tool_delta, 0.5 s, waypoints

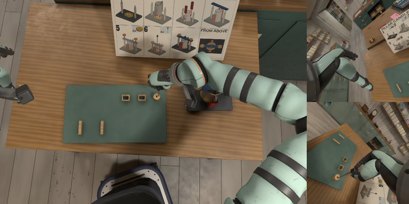R 15 793 229, 0 100 0, -98 0 20, 4, tips 12 27 104, 13 50 105, 5 38 54. L -271 480 163, 0 100 0, 33 0 -95, 81, tips 13 10 103, 18 -89 104, 3 -90 105. Base. Camera 1829, 0 98 22, 100 0 0

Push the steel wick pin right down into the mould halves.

R474412402500501472496t501512496i502487496m500501499 L499500500500500500500 B500500500
